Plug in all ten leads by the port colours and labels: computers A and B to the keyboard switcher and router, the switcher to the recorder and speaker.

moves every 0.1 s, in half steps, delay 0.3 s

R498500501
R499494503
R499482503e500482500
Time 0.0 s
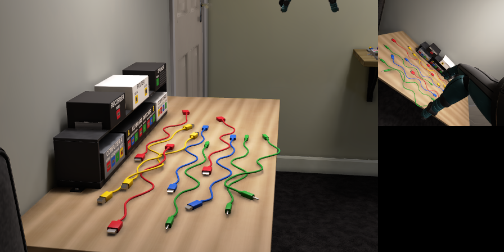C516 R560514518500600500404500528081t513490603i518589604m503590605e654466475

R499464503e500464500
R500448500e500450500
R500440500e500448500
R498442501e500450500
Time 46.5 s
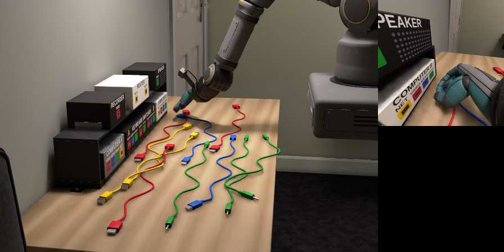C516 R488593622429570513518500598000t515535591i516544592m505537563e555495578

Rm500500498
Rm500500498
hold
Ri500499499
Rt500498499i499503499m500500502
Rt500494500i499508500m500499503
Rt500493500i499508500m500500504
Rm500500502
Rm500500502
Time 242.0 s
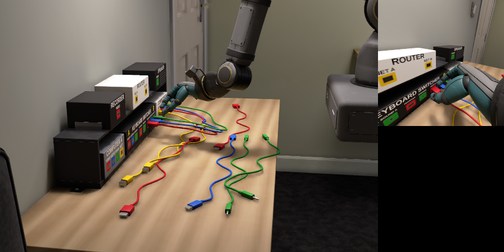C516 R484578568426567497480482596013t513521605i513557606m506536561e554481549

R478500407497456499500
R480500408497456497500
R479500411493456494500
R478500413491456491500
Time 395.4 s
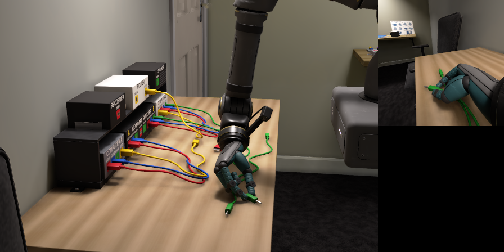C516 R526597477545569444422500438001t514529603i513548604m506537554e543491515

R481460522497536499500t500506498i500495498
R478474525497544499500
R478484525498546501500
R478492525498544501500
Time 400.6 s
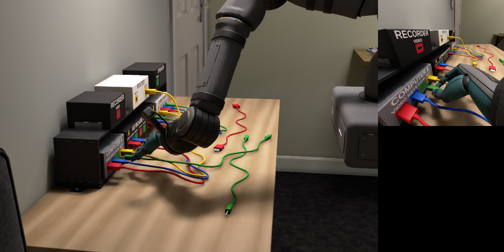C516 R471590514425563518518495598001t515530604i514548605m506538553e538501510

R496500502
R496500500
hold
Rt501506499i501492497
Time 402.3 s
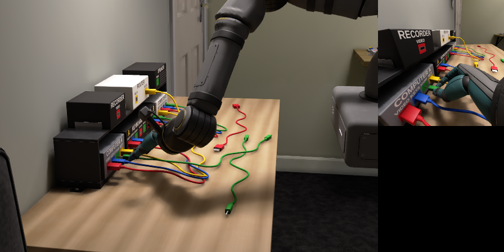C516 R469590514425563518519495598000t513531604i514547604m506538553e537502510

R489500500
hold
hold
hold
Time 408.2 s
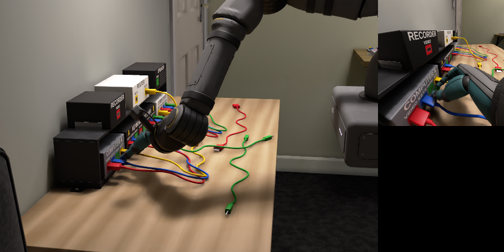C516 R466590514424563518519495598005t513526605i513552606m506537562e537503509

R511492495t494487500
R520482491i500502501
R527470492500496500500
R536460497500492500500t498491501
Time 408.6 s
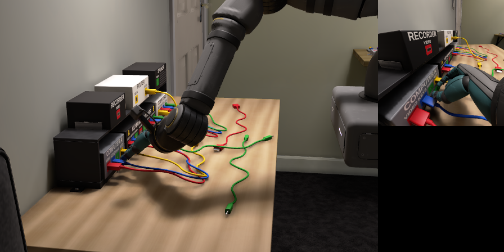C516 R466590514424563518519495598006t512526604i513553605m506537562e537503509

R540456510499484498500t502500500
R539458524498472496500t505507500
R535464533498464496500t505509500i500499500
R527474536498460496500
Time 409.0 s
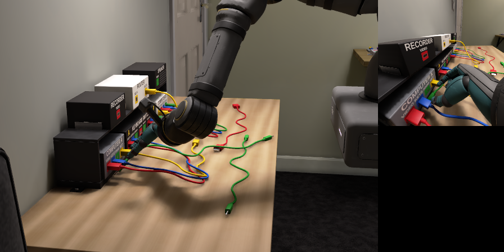C516 R470585513424563516517495598018t507515605i513555606m506537562e539497511

R521482537498460496500
R516486539498460496500
R513488538498460496500
R511490539498460495500
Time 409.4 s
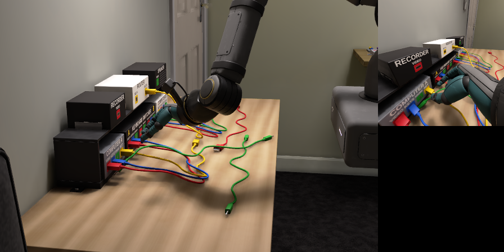C516 R477578517423564500496495600011t512522605i513555606m506537562e547485517

R511490539498460495500
R509490540498458496500
R511490539498458496500e553496549
R508490538500458496500e556502551
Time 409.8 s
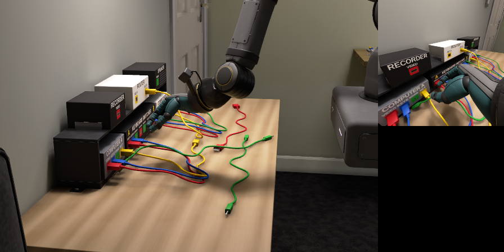C516 R479576523427566483474496597009t512524605i513554606m506537562e555478523

R509490535500460496500
R508492532500464496500
R508494527501470497500
R505496520501478497500
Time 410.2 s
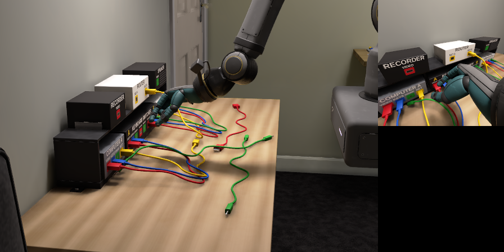C516 R481574530437568462448499585009t512524605i513554606m506537562e564477531

R501496513
R500498504500494500500
hold
hold
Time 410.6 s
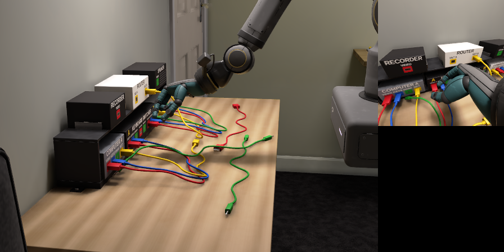C516 R483573535447570451432500573009t512524605i513554606m506537562e573479539

hold
hold
hold
R499500498
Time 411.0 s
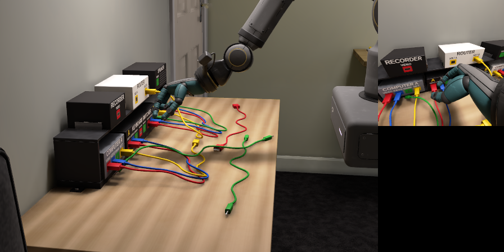C516 R483573535449570450430500572009t512524605i513554606m506537562e574480540

hold
R497500499
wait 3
R498504496500502500500t500502500i500498500
R494510492500504500500t501505499i501495499
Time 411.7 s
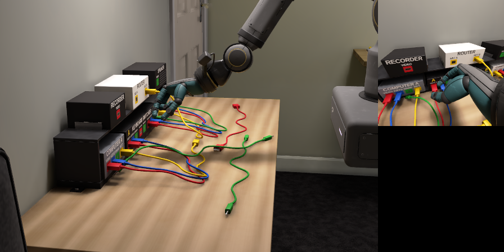C516 R483573535449570450430500572009t512524605i513554606m506537562e574480540

R487522482500510500500t500502500i500499500
R480534474500514500500
R477546469500516500500
R478550471500516500500
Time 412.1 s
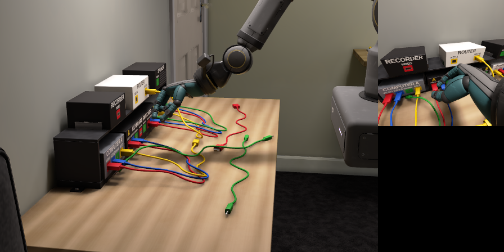C516 R482574534448570451431500573005t513526605i513551605m506537562e573480539

R484548479
R488544488500506500500
R493538494
R496532495
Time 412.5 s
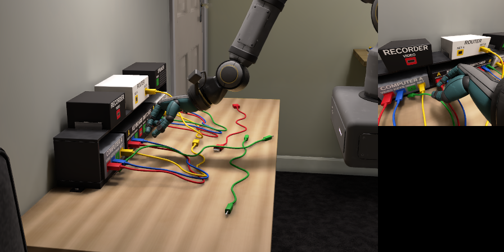C516 R478582529443569456438500579006t513526605i513553606m506537562e563484535

R497524499
R498516501
hold
hold
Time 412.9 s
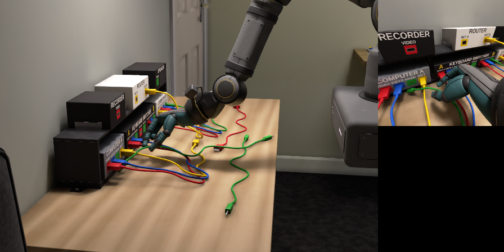C516 R477589527442569457440500580006t513526605i513553606m506537562e559490535

hold
Rt500506500i500494500
hold
Rt500506500i501494500
Rt500506499i501493499
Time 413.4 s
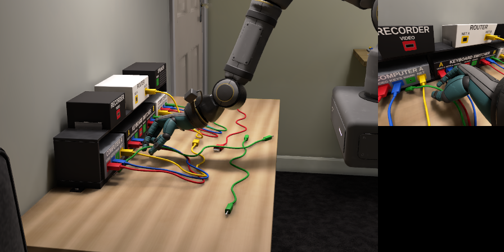C516 R477591528442569457440500580006t513526605i513553606m506537562e558492536

Rt500506499i501494499
Rt500505500i501495499
Rt500505500i501496499
Rt500505500i500496499
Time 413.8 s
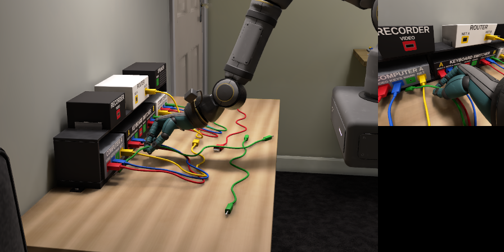C516 R477591528442569457440500580000t513532605i514546606m506537562e558492536

Rt500506499i500496499
hold
Rt501509498
Rt501514495i502490496m500500498
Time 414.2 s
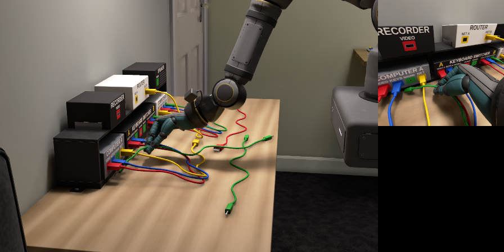C516 R477591528442569457440500580000t512536606i514544606m506537562e558492536

R500496500t502519493i503485494m500500497
R502492499t502519493i503484493
R505482498m500500497
R509470496
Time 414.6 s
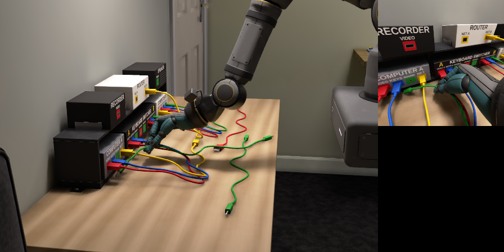C516 R477591528442569457440500580000t512537605i514544606m506537561e558492536

R513456494m500500497
R515446495
R519442489m500500497
R522440481500498500500
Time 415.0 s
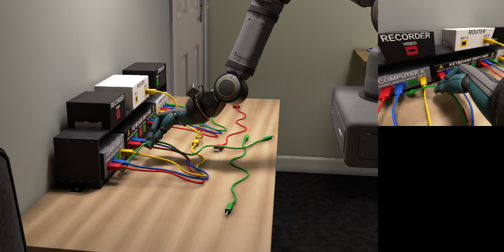C516 R478587527442569457440500580000t512538605i514545606m506538559e559489535

R529450467500494500500m500500497
R537468450500490500500
R542486433499486498500
R544500423499486498500m500500498
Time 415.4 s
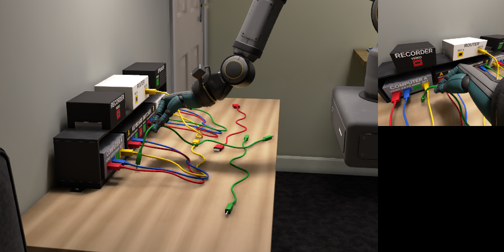C516 R481576525443569457439500580000t512538605i514545606m505538556e563479532

R542506419500484500500m500500498
R544508418500484500500
R542508419498484501500
R544508418498484501500
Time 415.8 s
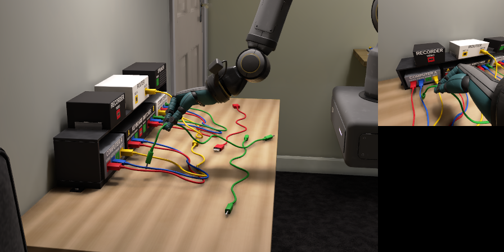C516 R488574514446570453434500575000t512538605i514545606m505538555e566473529

R541512420500484500500
R535520427500486500500
R527530439500486500500m500500499
R520540452499488498500
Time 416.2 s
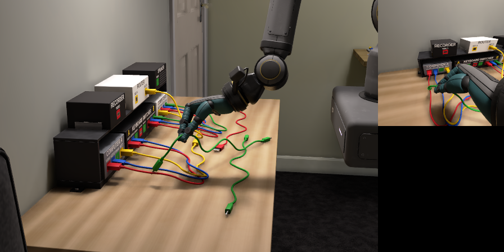C516 R498576497451569447426500568000t512538605i514545606m505538554e564473527

R513546466500490500500
R511552480500492500500
R510552493
R509550505
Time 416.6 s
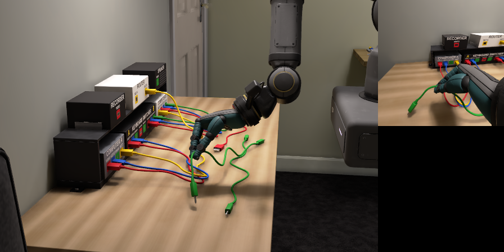C516 R502580487455570444421500562000t512538605i514545606m505538553e559478527

R509544511500498500500
R510538513
R508530512
R506520508
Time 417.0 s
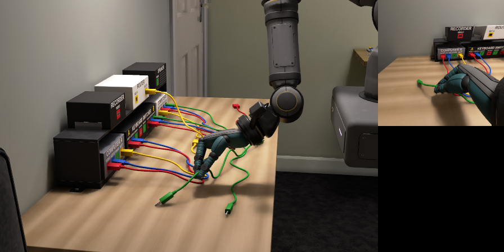C516 R504590485457569442419500559000t512538605i514545606m505538553e553488529

R502512505
hold
hold
hold
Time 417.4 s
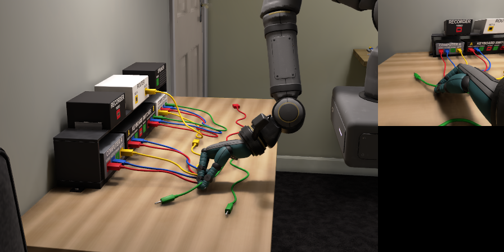C516 R506596486458570442419500558000t512538605i514545606m505538553e552494531

hold
Rt502514495i502486495m500499500
Rt501502498i501496498m500500502
Rt500490500i499508500m500497506
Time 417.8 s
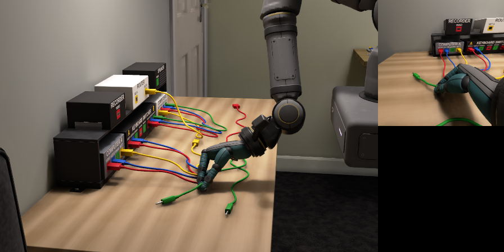C516 R506596487458570442419500558000t512538605i514545606m505538553e552494531

Rt501490500i499511500m500499506
Rt500487499i499513499m500500505
Rt500492499i499507499m500500502
Rt500496499i500502500m500500502
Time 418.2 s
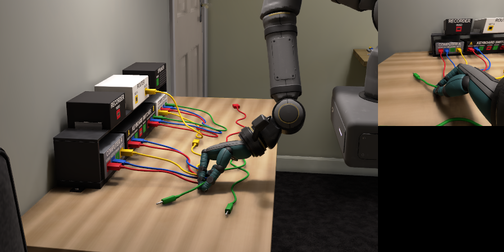C516 R506596487458570442419500558000t512533605i514546606m505536557e552494531

Rm500500502
hold
hold
Rm500500501
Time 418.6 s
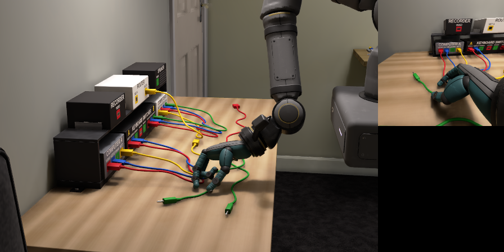C516 R506596487458570442419500558009t513524604i513555605m505536561e552494531

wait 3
R495500502 B498500500
R488500503 B495500500
R482498504 B492500500
R477498504 B489500500
R472498506 B487500500
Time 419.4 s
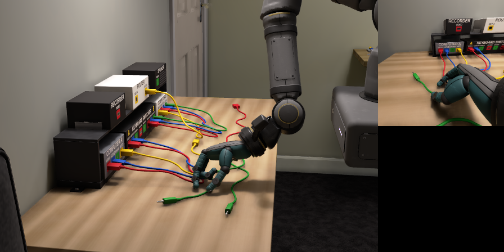C516 R506596487458570442419500558009t513524604i513555605m505537562e552494531

R470500507 B486500500
R468498508 B485500500
R468500506 B486500500
R470498507 B487500500
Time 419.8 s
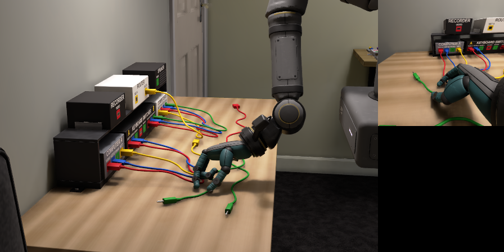C516 R506596487458570442419500558009t513524604i513555605m505537562e556494530

R474500505 B489500500
R480500505 B491500500
R488500503 B494500500
R493500503
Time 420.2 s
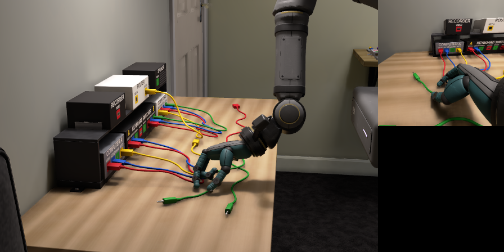C516 R506596487458570442419500558009t513524604i513555605m505537562e561494528

hold
R498500501
hold
hold
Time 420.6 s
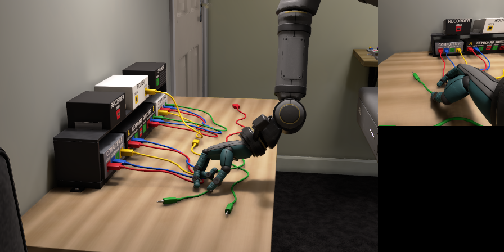C516 R506596487458570442419500558009t513524604i513555605m505537562e563494527

R500492500
R500484500
R500468500
R500454500
R500436500
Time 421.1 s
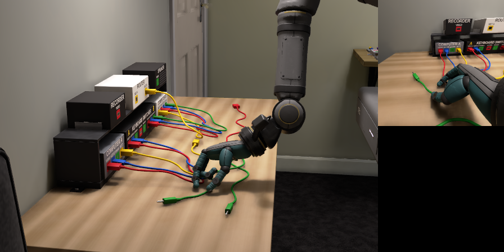C516 R506596487458570442419500558009t513524604i513555605m505537562e563494527

R498426501500504500500
R497432493500514500500
R494448487500528500500
R494472481498536501500
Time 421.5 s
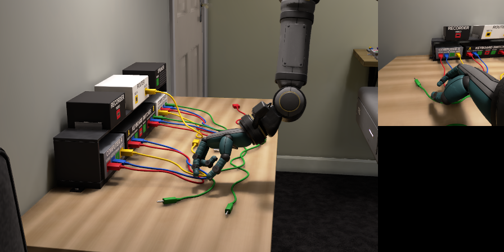C516 R506590487458570442419500559009t513524604i513555605m505537562e566486526

R493488479498540501500
R495500480500542500500
R495502480500542500500
R494510483500538500500
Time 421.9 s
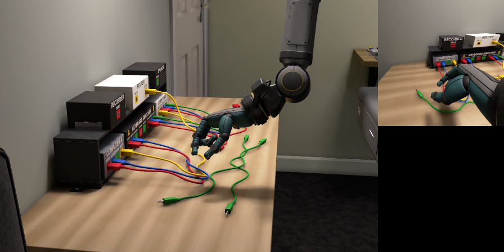C516 R505579486452570447426500567009t513524604i513555605m505537562e568477519

R495516485500530500500
R496520491502520499500
R500518496
R500510500
